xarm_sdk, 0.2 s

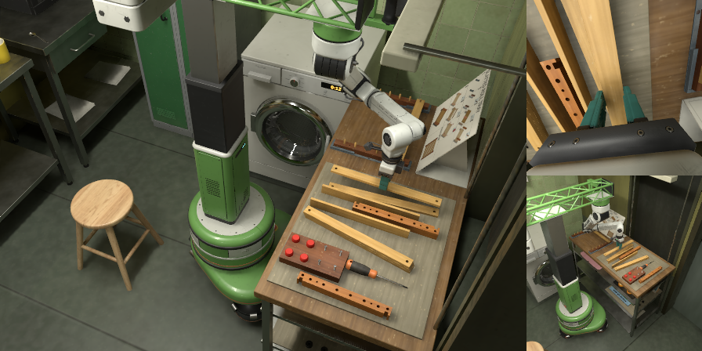R 563 10 939, 0 0 -100, 3 100 0, 33. Base. Camera 673 -1288 2311, -28 62 -73, 91 40 -1
arm.set_servo_cartesian([563.2, 10.0, 938.7, -179.8, 0.1, 178.3])
arm.set_gripper_position(298)
base.move(0.0, 0.0, 0.0)

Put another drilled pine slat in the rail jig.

arm.set_servo_cartesian([558.2, 67.1, 949.4, -179.8, 0.0, 164.3])
arm.set_gripper_position(0)
base.move(0.0, 0.2, 0.0)
